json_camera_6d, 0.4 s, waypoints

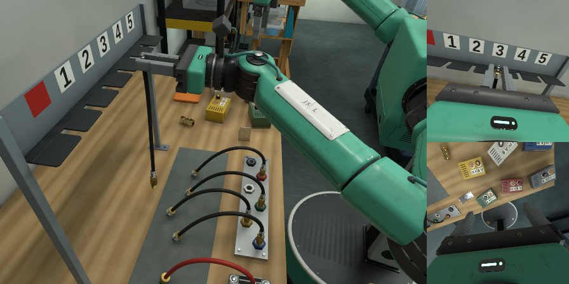R 160 -385 984, -3 76 65, 35 -60 72, 110. L -130 -153 547, -99 -15 6, 15 -64 76, 18. Camera 1450, 4 -76 -64
{"right": {"position": [0.160, -0.385, 0.984], "rotation": [-0.935, -0.252, 0.250, 0.353, -0.596, 0.721], "gripper": 0.110}, "left": {"position": [-0.130, -0.153, 0.547], "rotation": [0.072, -0.756, -0.650, 0.146, -0.637, 0.757], "gripper": 0.018}}

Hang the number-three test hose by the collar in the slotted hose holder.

{"right": {"position": [0.160, -0.385, 0.984], "rotation": [-0.935, -0.252, 0.249, 0.353, -0.595, 0.722], "gripper": 0.110}, "left": {"position": [-0.173, -0.157, 0.554], "rotation": [0.073, -0.756, -0.651, 0.145, -0.637, 0.757], "gripper": 0.000}}
